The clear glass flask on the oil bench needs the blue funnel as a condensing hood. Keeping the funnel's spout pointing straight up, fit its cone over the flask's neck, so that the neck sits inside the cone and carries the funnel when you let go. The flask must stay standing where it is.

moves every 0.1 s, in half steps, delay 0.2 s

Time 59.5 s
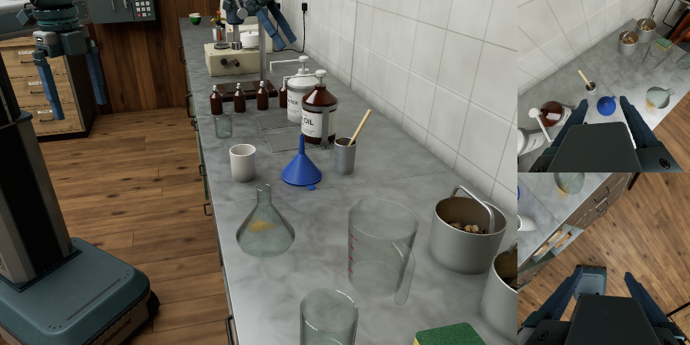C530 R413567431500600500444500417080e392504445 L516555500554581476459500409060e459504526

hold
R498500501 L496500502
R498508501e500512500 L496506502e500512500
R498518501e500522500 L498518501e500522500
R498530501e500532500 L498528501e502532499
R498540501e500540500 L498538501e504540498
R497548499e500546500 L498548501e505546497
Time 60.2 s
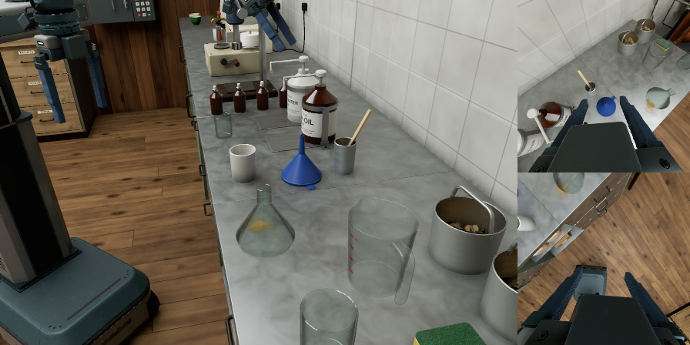C530 R413570431500600500444500417080e392507445 L516558500554581475459500409060e459507526

R497556499e500546500 L498556501e511546494
R496556502e500544500 L498554501e509544495
R496554502e500544500 L498548501e504544498
R498554501e502544499 L496548502e502544499
R498554501e502544499 L496548502e502544499
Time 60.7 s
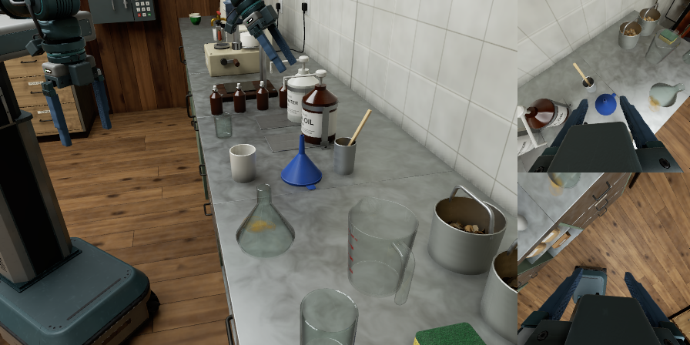C530 R413582431500600500444500417080e392519445 L516570500552582476459500409060e460519525

R498554501e502544499 L498548501e502544499
R498552501e502544499 L498546501e502544499
R498554501e502544499 L498548501e504544498
R498554501e502544499 L498548501e503544496
R498556501e502544499 L498550501e503544496
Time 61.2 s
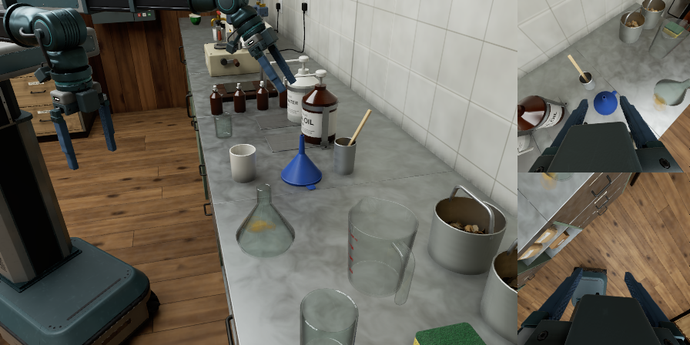C530 R413594431500600500444500417080e392531445 L516583500553582476459500409060e459531525

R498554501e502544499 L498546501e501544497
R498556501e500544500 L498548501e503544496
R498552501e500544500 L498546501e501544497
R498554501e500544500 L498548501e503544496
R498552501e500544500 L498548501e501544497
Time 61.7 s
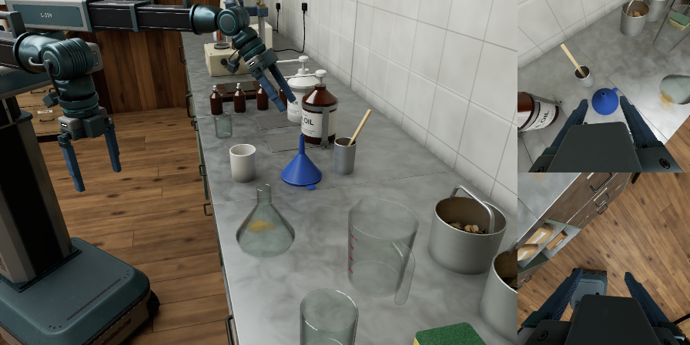C530 R413607431500600500444500417080e392544445 L516595500553582476459500409060e459544525

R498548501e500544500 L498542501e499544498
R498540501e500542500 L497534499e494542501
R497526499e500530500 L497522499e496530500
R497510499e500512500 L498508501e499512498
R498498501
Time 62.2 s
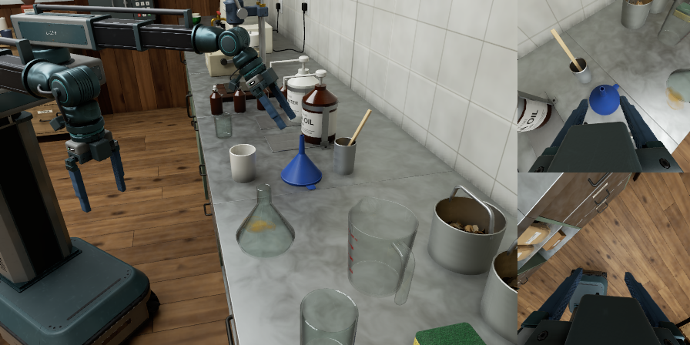C530 R413619431500600500444500417080e392556445 L516607500554581476459500409060e459556526

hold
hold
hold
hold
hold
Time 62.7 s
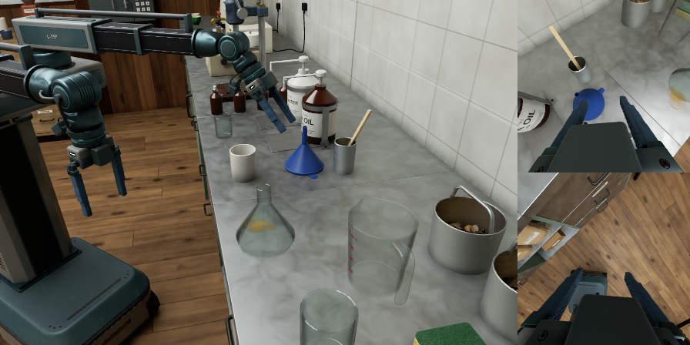C530 R413621431500600500444500417080e392558445 L516608500554581475459500409060e459558526

L507496533500494500500
L515496565500490500500
L517496582500488500500
L516496575500488500500
L510496547
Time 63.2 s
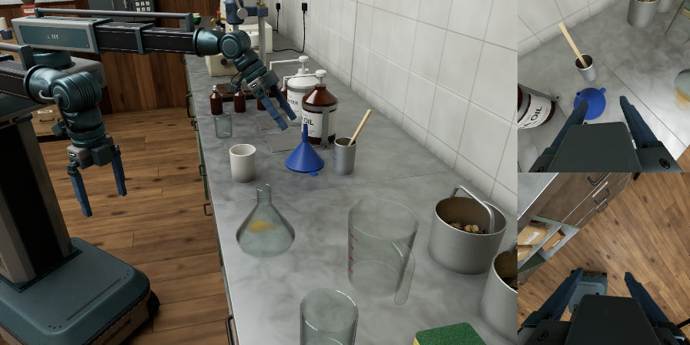C530 R413621431500600500444500417080e392558445 L518608507555581478462500408060e460558530

L502496517
hold
hold
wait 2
R498500501 L498500501
R498514501e500516500 L498514501e502516499
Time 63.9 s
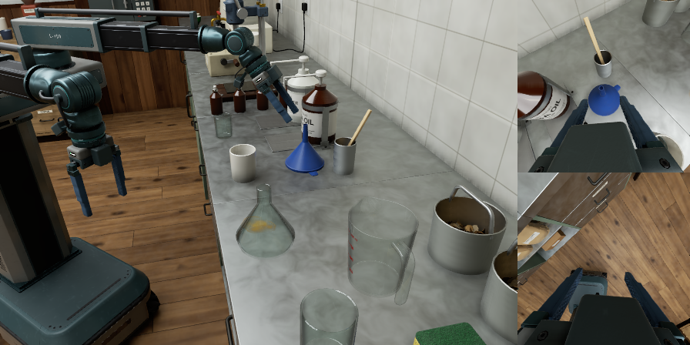C530 R413621431500600500444500417080e392558445 L520609517556581480467500406060e461558538

R497532499e500534500 L498532501e502534499
R497546499e500544500 L498546501e504544498
R498550501e500546500 L497550499e505546497
R498548501e500544500 L497546499e505544497
R498542501e500544500 L498540501e500544500
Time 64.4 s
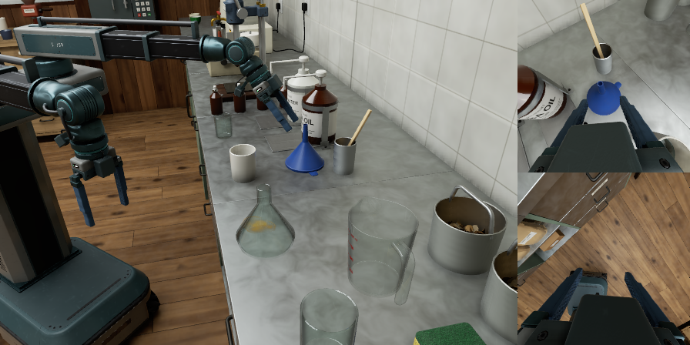C530 R412627431500600500444500417080e392564445 L520615517556581481467500406060e461564537

R498528501e502530499 L498524501e500530500
R498508501
hold
L498494501
hold
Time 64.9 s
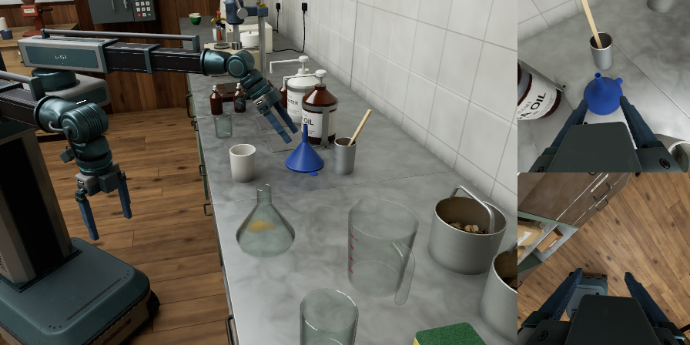C530 R412636431500600500444500417080e392573445 L520624517556581480467500406060e461573538

hold
L511496496500500500474
L526496493
L541496487
L549496485
L542496486
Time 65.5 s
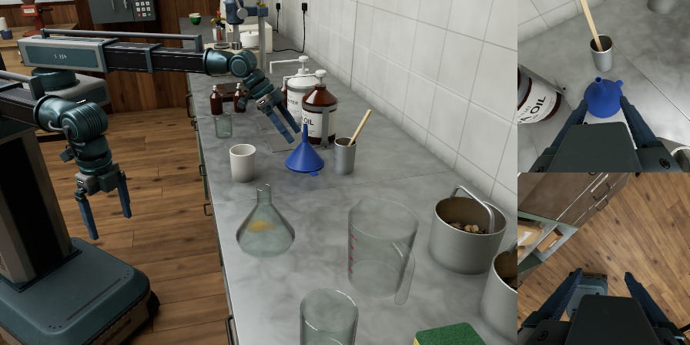C530 R412636431500600500444500417080e392573445 L523624516556581480467500406060e464573537

L527496492
L511494496
hold
L498494501500500500478
hold
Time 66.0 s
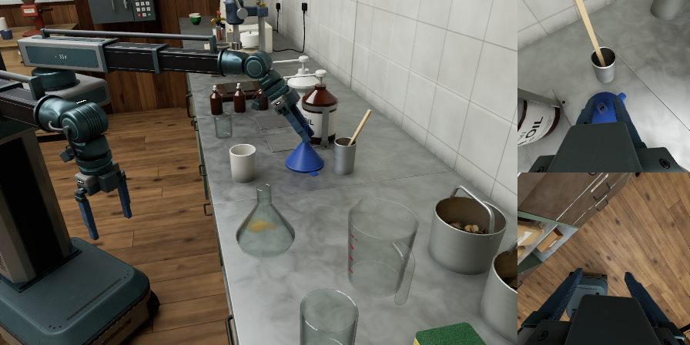C530 R412636431500600500444500417080e392573445 L532624514556581481467500406034e473573534

hold
hold
hold
hold
hold
L498496501500500500494
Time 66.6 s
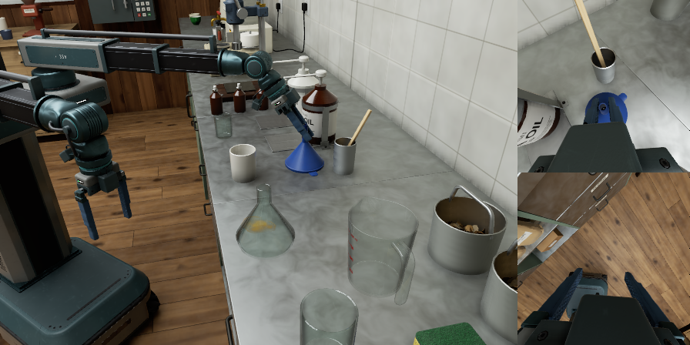C530 R412636431500600500444500417080e392573445 L532624514556581480467500406016e473573534

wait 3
L497494499
R498490501e502492499 L497488499e500492500
R498478501e502482499 L498478501e502482499
R498464501e502468499 L498464501e502468499
R498454501e502460499 L496454502e500460500
R497444499e502456499 L496444502e496456502
R497438499e502454499 L498438501e494454501
R498440501e502456499 L498440501e496456500
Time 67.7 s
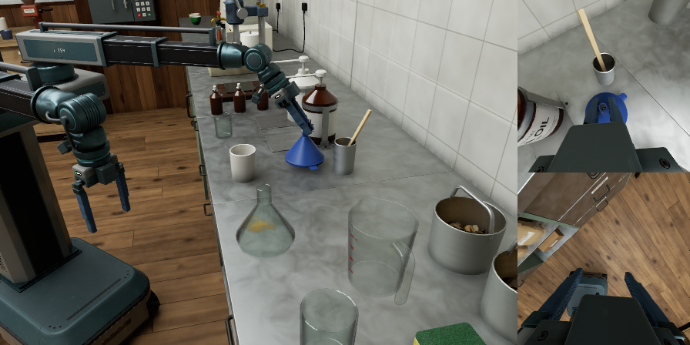C530 R413631431500600500444500417080e392567445 L532619514556581480467500406016e473567534

R498438501e502456499 L497442499e497456499
R498440501e502456499 L497444499e500456500
R498438501e502456499 L500444500e500456500
R498440501e502456499 L498444501e502456499
R498438501e502456499 L498444501e500456500
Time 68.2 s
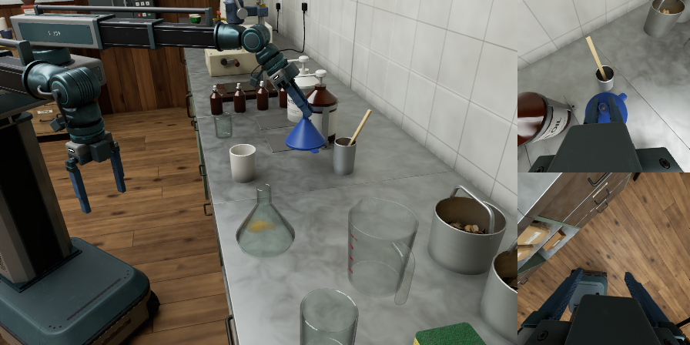C530 R412618431500600500444500417080e392554445 L532606514557580480467500406016e472554534

R498440501e502456499 L498444501e500456500
R497440499e502456499 L498444501e500456500
R497438499e502456499 L498444501e500456500
R498440501e502456499 L498444501e500456500
R498446501e502456499 L498450501e504456498
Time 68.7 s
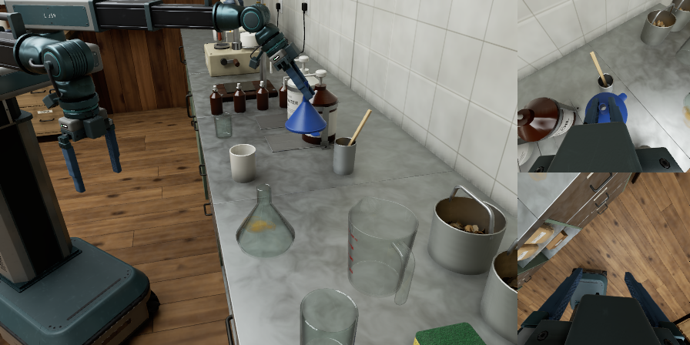C530 R412605431500600500444500417080e392542445 L532592514557580480467500406016e472542534

R498458501e502462499 L498462501e507462496
R498474501e502478499 L497478499e505478497
hold
hold
L498496501
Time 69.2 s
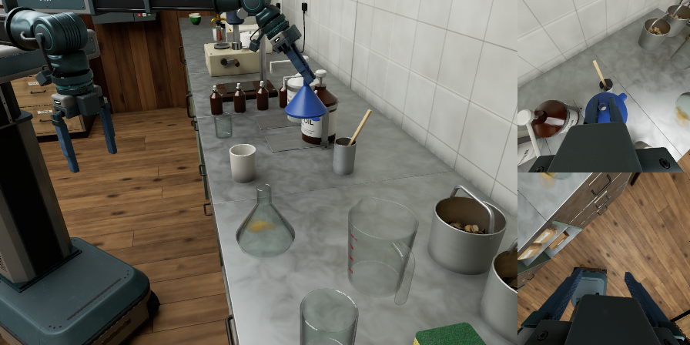C530 R412595431500600500444500417080e392531445 L532583514556581480467500406016e473531534

hold
hold
L489496476500502500500
L479496450500506500500
L470496421500510500500
R497496499 L464496401500514500500
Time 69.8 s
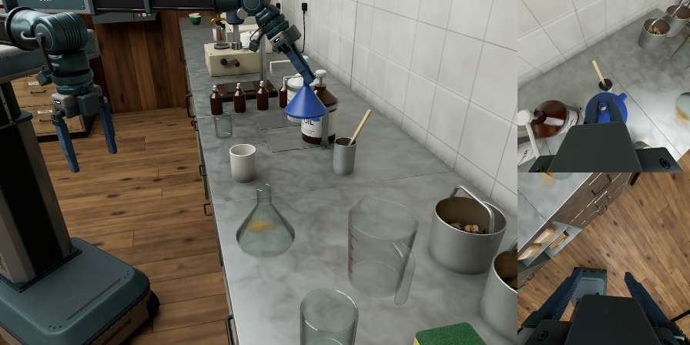C530 R413595431500600500444500417080e391532445 L532582513556581480467500406016e472532532

L462496393500514500500
L460494394500514500500
L460494394500516500500
R498496501 L459494392498516501500
L462496393498514501500
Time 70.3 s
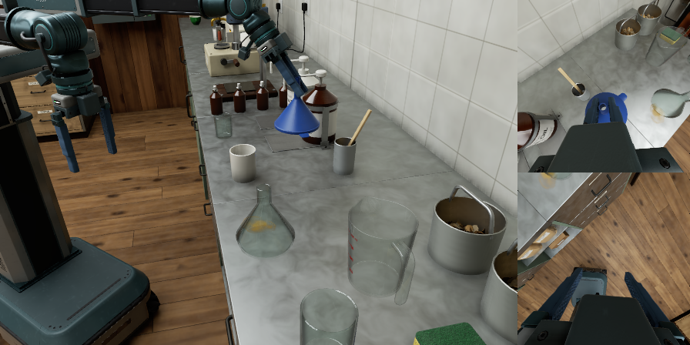C530 R412595431500600500444500417080e392532445 L523583486553581474456500410016e467532514

L462496393500514500500
L460496394500514500500
L461494396500514500500
L460494394500514500500
L461494396500514500500
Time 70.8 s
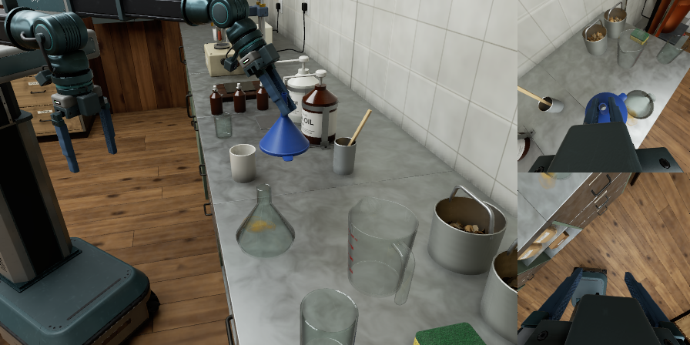C530 R412595431500600500444500417080e392532445 L513583457549581467444500417016e461532492

L464494401498514501500
L469494414498512501500
L475494434500510500500
L481494453500508500500
L489494476
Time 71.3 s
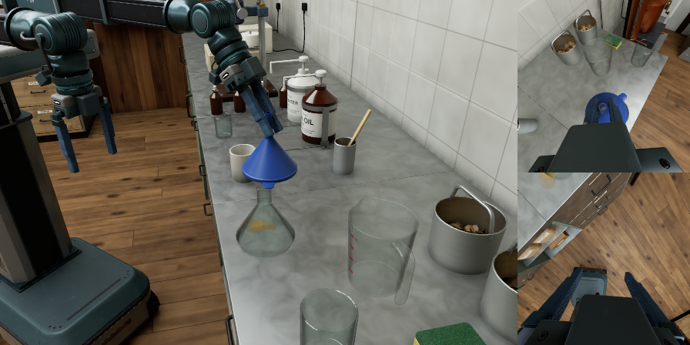C530 R412595431500600500444500417080e392532445 L504583430545581461435500424016e457532471

hold
hold
hold
L497496506
L496496509
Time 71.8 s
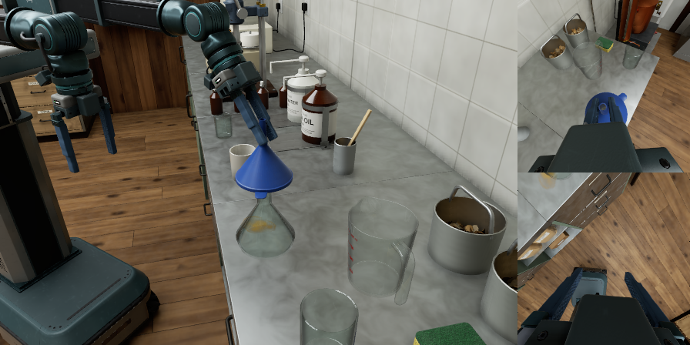C530 R412595431500600500444500417080e391532445 L502582424543581460432500427016e455532466

hold
hold
hold
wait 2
R498506501e502510499 L498504501e501510497
R498520501e502524499 L498520501e501524497
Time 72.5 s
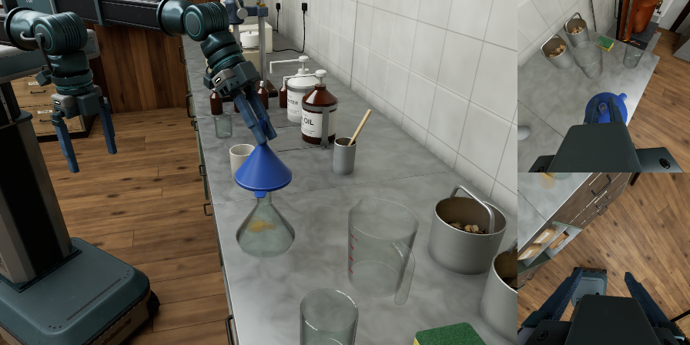C530 R412595431500600500444500417080e391532445 L502583425543581460432500427016e455532467

R498538501e502538499 L498536501e503538496
R498550501e502544499 L499548503e504544495
R499554503e502546499 L499552503e506546494
R499554503e502544499 L499550503e504544495
R498554501e502544499 L498550501e503544496
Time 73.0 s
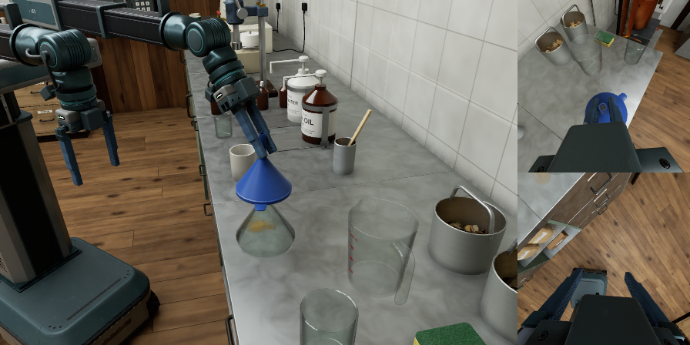C530 R412603431500600500444500417080e391539445 L502591425543581460432500427016e455539466

R498552501e502544499 L498546501e501544497
R498546501e502544499 L498538501e496544502
R498528501e502532499 L498522501e495532503
hold
hold
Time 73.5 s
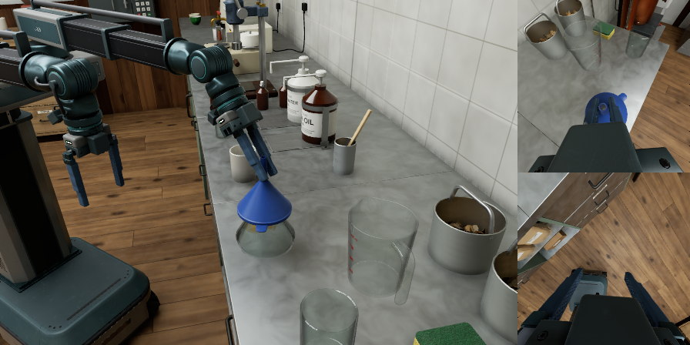C530 R412615431500600500444500417080e391551445 L502604425543581460432500427016e456551466

hold
hold
L498496501500500500523
hold
hold
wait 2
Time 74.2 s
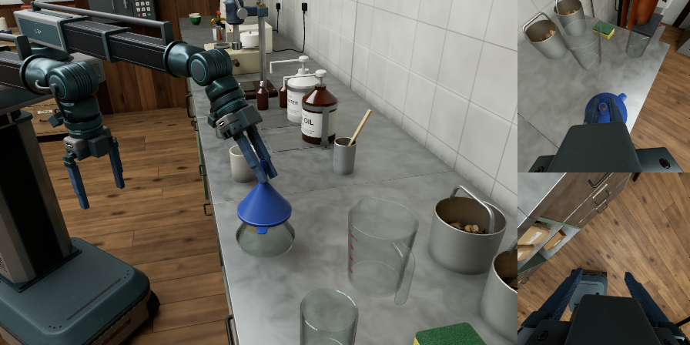C530 R412616431500600500444500417080e391553445 L502604425543581460432500427016e455553466

hold
L496496505499500498540
L483496519500500500500
L465498533
R499496503 L447498549501500502500
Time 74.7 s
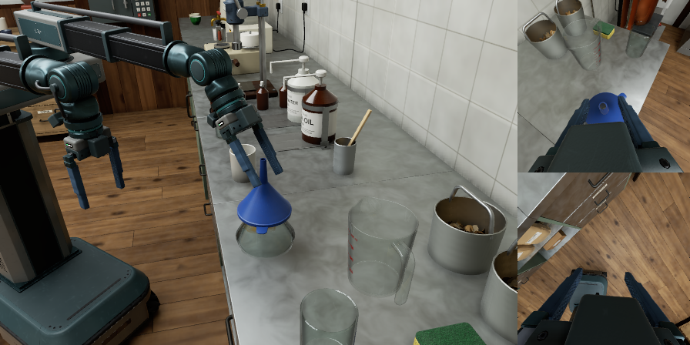C530 R412616431500600500444500417080e391553445 L501604425543581460432500427060e455553467

L435500561
L432500567503500501500
L433500564503500501500
L447500549501500502500
L465500533501500502500
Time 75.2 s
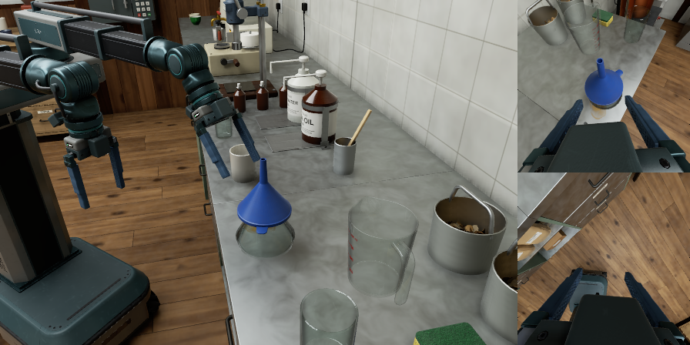C530 R412616431500600500444500417080e392553445 L486604439542582461432500427079e442553479

L484500516
hold
L498496501
hold
hold
hold
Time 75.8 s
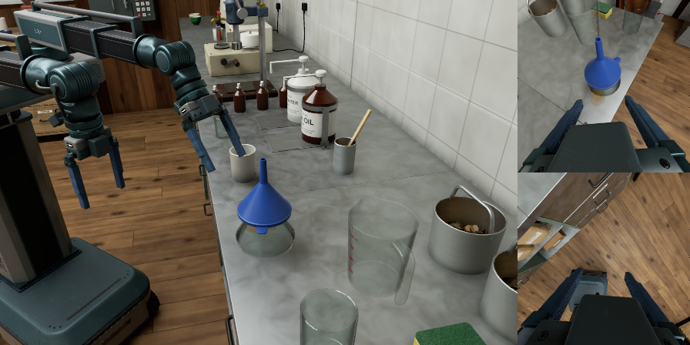C530 R412616431500600500444500417080e392553445 L480605445541583462432500427079e434553486

hold
L496496502
hold
hold
hold
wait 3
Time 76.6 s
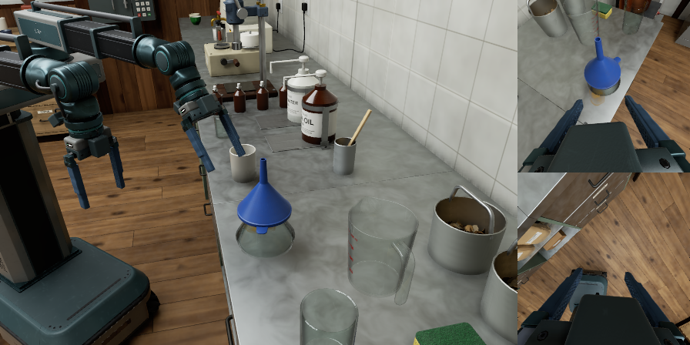C530 R412616431500600500444500417080e392553445 L479605445541583462432500427079e434553486

hold
hold
hold
hold
hold
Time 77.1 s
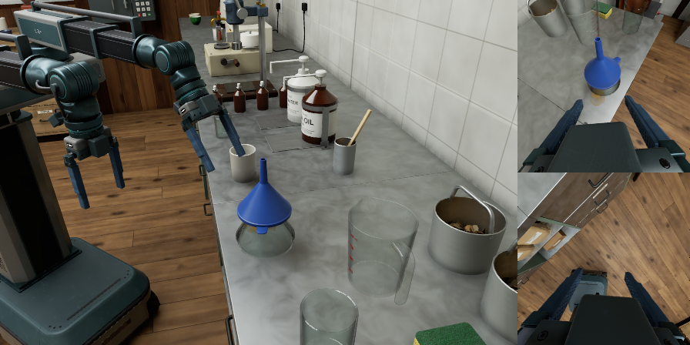C530 R412616431500600500444500417080e392553445 L479605445541583462432500427079e434553486

done
